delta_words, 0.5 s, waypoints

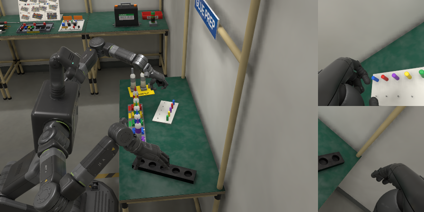R -33 875 787, 0 100 0, 98 0 20, 96, tips 15 -12 123, 21 106 124, 4 106 125, -13 107 122, -28 104 102. L -2 983 1486, 0 100 1, -98 0 -22, 15, tips 18 -26 107, 18 -68 108, 6 -43 74, -10 -40 66, -22 -39 60. Base. Camera 1898, 0 60 80, 100 0 0

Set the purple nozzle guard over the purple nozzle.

R down 1 tipaway 0 L right 70 down 76 near 15 cw 38 open 1t500500500i500500500m500500500r500500500l500500500 B500500500
